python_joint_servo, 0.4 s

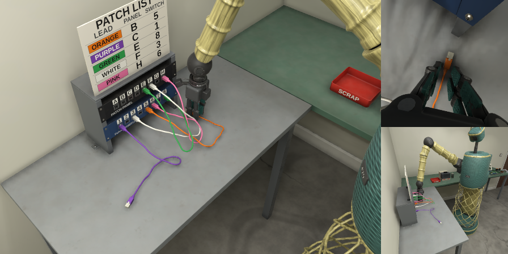R joints 129 22 -6 107 -30 -17 30, 687 -431 25, 8 -2 -100, -37 -93 -1, 25. Torso joints 720. Base. Camera 496 615 1029, 14 -68 -72, -98 -18 -2
arm.servo_j([2.253, 0.380, -0.107, 1.872, -0.531, -0.289, 0.518])
arm.gripper.move(0.025)
torso.move(0.720)
base.move(0.000, 0.000, 0.000)

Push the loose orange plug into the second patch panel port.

arm.servo_j([2.234, 0.379, -0.104, 1.864, -0.530, -0.278, 0.518])
